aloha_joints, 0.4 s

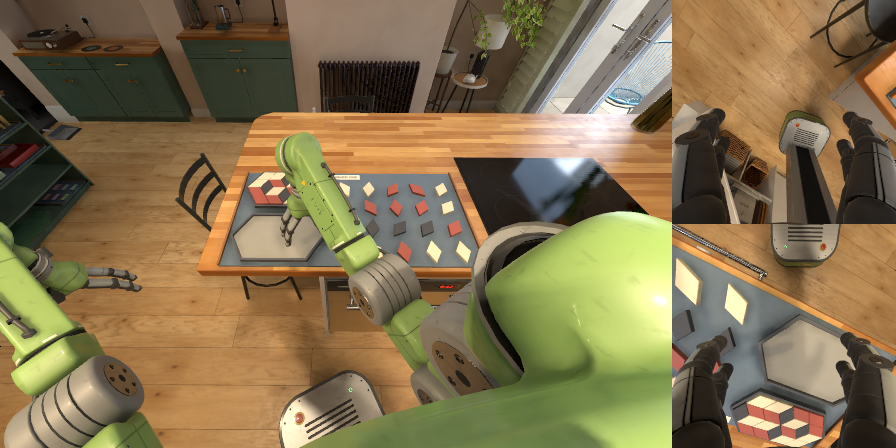R joints -8 -11 92 34 115 154 31, 510 -135 145, 0 0 -100, -3 100 0, 126, tips 18 -72 147, 18 72 147, -18 72 147, -18 -72 147. L joints 23 0 85 29 64 -153 148, 508 382 153, 0 0 -100, 29 -96 0, 126, tips 18 74 147, 18 -74 147, -18 -74 147, -18 74 147. Torso joints 801. Base. Head -25 53. Camera 102 -29 710, 55 -25 -80, -42 -91 0
[0.408, -0.001, 1.491, 0.512, 1.119, -2.665, 2.579, 1.00, 0.018, 0.074, 0.147, 0.018, -0.074, 0.147, -0.018, -0.074, 0.147, -0.018, 0.074, 0.147, -0.142, -0.191, 1.606, 0.593, 2.003, 2.688, 0.540, 1.00, 0.018, -0.072, 0.147, 0.018, 0.072, 0.147, -0.018, 0.072, 0.147, -0.018, -0.072, 0.147, 0.801, 0.000, 0.000, 0.000, -0.431, 0.918]

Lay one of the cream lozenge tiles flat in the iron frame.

[0.408, 0.001, 1.489, 0.512, 1.118, -2.664, 2.579, 1.00, 0.018, 0.074, 0.147, 0.018, -0.074, 0.147, -0.018, -0.074, 0.147, -0.018, 0.074, 0.147, 0.005, -0.363, 1.610, 0.711, 2.104, 2.566, 0.340, 0.76, 0.018, -0.057, 0.147, 0.018, 0.052, 0.147, -0.018, 0.052, 0.147, -0.018, -0.052, 0.147, 0.801, 0.000, 0.000, 0.000, -0.430, 0.918]
